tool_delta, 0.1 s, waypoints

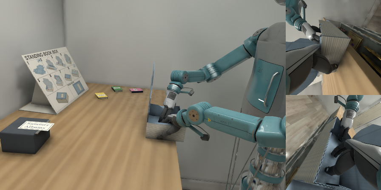R 136 421 911, -23 97 5, -30 -2 -95, 47, tips 14 15 124, 21 76 125, 4 78 125. L 102 420 750, -61 79 3, 1 5 -100, 3, tips 15 -44 122, 20 -62 123, 4 -63 125. Base. Camera 439, 3 32 95, 100 -8 0

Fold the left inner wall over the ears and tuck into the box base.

R503497513500501500501t502503500i500506501m500500500 L493503491510500495497t504472485i500517493m500516492 B500500500
